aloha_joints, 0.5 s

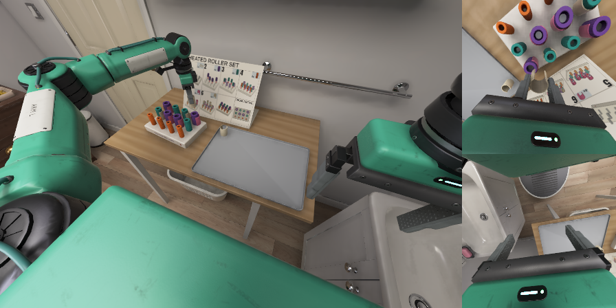R joints 118 34 -69 136 -48 96 -71, 269 -104 347, 0 1 -100, 0 100 1, 110. L joints 98 57 -95 79 94 -92 -27, 658 454 168, 0 -1 -100, 75 66 0, 36. Torso joints 615. Camera 126 30 560, 58 24 -77, 38 -92 0
[1.705, 0.994, -1.661, 1.381, 1.641, -1.598, -0.469, 0.33, 2.066, 0.594, -1.208, 2.372, -0.831, 1.673, -1.243, 1.00, 0.615]

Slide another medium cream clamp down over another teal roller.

[1.719, 1.048, -1.695, 1.228, 1.639, -1.596, -0.021, 0.28, 2.069, 0.594, -1.205, 2.367, -0.827, 1.677, -1.245, 1.00, 0.612]
